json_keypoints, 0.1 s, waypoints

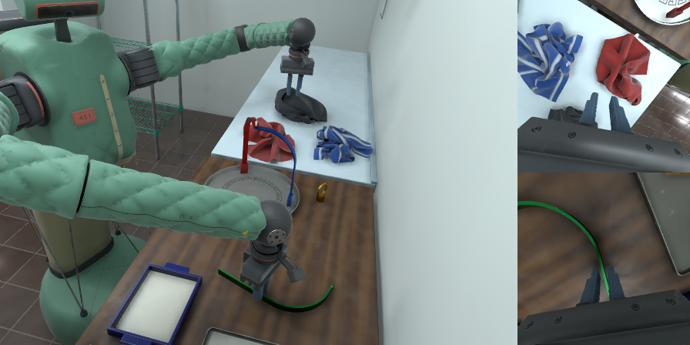R 868 -142 24, 0 0 -100, 0 -100 0, 14. L 560 525 214, 0 0 -100, -83 -55 1, 22. Base. Camera 1115 -634 716, -41 72 -56, 84 54 8
{"right": {"points": [868.9, -142.2, 143.9, 868.4, -124.7, 23.9, 868.3, -158.8, 23.8]}, "left": {"points": [560.4, 525.5, 333.8, 542.6, 513.4, 213.9, 577.3, 536.4, 213.7]}, "base": [0.0, 0.0, 0.000]}

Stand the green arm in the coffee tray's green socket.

{"right": {"points": [868.8, -140.9, 134.4, 868.2, -124.4, 14.3, 868.1, -158.5, 14.5]}, "left": {"points": [559.5, 525.8, 334.1, 541.9, 513.7, 214.2, 576.4, 536.8, 214.0]}}
